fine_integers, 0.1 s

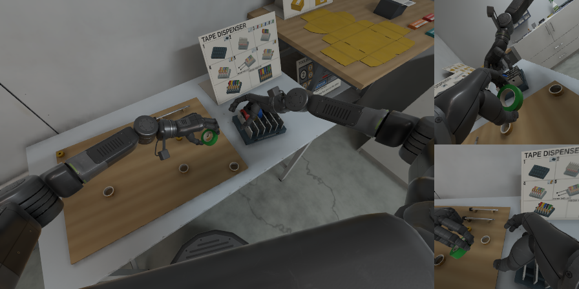R 509 -199 139, -7 66 -75, 99 14 3, 74, tips 14 2 124, 24 91 125, 6 92 126, -10 40 66, -21 40 59. L 467 -79 112, 5 -53 -85, -18 83 -53, 56, tips 15 -11 124, 23 -82 125, 6 -81 125, -10 -42 56, -22 -41 51. Base. Head -13 56. Camera 65 -18 679, 53 -12 -84, -22 -97 0
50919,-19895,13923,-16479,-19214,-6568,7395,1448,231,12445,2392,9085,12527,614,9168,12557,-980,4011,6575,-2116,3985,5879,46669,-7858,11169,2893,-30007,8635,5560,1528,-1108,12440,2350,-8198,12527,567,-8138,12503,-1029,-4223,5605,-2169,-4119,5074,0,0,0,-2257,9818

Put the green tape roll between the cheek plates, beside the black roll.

48367,-14598,13761,-14847,-17277,-7268,7411,1451,242,12447,2391,9103,12526,611,9135,12559,-985,3996,6594,-2142,3887,5950,46674,-7856,11175,2899,-30015,8628,4116,1622,-2754,12258,2255,-7335,12453,577,-7377,12342,-1000,-4168,5634,-2089,-4037,5122,11,-22,-2,-2247,9820
